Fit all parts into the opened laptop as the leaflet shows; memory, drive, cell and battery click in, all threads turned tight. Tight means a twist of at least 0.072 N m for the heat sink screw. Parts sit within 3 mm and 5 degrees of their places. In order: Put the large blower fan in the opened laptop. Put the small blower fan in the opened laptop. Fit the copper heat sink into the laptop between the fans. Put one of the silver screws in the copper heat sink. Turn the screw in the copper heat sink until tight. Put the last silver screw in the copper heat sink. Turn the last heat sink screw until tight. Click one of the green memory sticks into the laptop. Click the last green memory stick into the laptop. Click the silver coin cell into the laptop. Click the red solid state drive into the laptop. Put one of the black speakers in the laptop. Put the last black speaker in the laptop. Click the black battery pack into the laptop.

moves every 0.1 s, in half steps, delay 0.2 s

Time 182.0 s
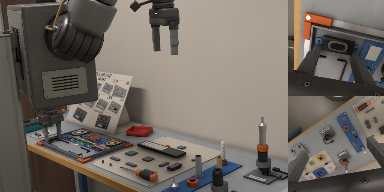C513 R512542580500600500461500592110e507440522 L381658740501600499573500568055e371528724

hold
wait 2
L501500498500500500510
L501500498500500500506
hold
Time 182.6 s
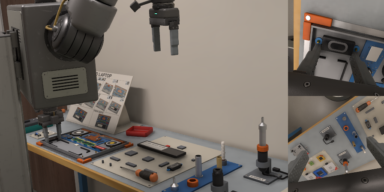C513 R512542580500600500461500592110e507440522 L381658740500600499573500568055e371528724

L500500500
L500498500
L500488500
L502474497
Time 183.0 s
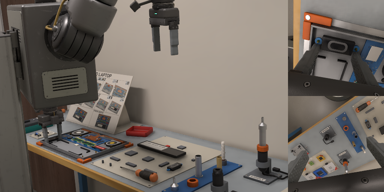C513 R512542580500600500461500592110e507440522 L381658740500600499573500568061e371528724

L514462488
L531460476
L559472457
L582488440500500500507
